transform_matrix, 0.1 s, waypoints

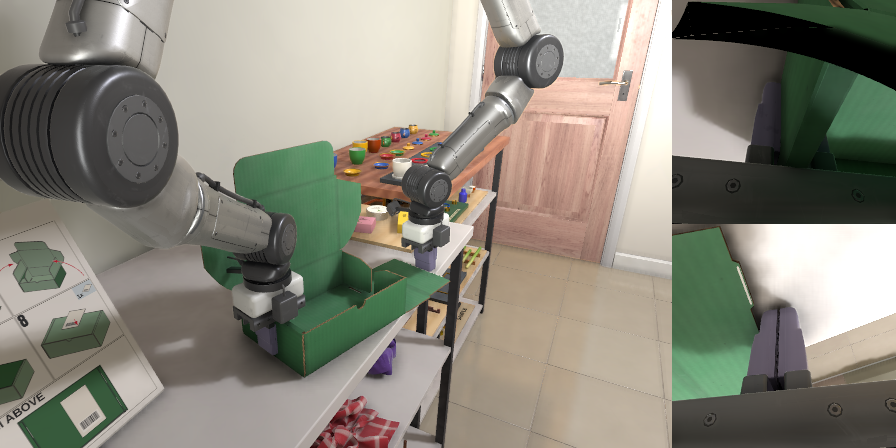R 22 -219 13, -1 -8 -100, -11 -99 8, 0. L 66 179 25, 0 -1 -100, -11 -99 1, 9. Base. Camera -389 576 457, 59 -72 -37, -78 -63 -1
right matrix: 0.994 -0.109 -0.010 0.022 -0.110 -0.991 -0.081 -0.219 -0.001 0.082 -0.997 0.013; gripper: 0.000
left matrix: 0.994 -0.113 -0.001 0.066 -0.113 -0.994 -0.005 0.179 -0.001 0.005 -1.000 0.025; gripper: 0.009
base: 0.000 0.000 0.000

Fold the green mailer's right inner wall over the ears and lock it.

right matrix: 0.994 -0.109 -0.010 0.024 -0.109 -0.991 -0.082 -0.210 -0.001 0.082 -0.997 0.013; gripper: 0.005
left matrix: 0.993 -0.117 -0.001 0.066 -0.117 -0.993 -0.005 0.179 -0.001 0.005 -1.000 0.021; gripper: 0.007
